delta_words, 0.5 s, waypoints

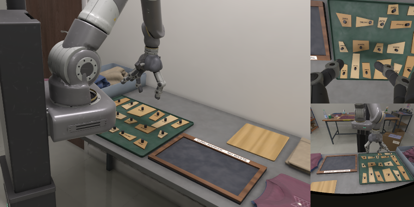R 5 512 1315, -2 100 1, -79 -3 61, 74, tips 0 -57 176, 30 125 157, 0 40 178, -30 125 157. Base. Camera 713, 3 40 92, 100 -8 0

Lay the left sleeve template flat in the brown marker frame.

R right 0 close 36t500521500i500500500m500484500r500500500
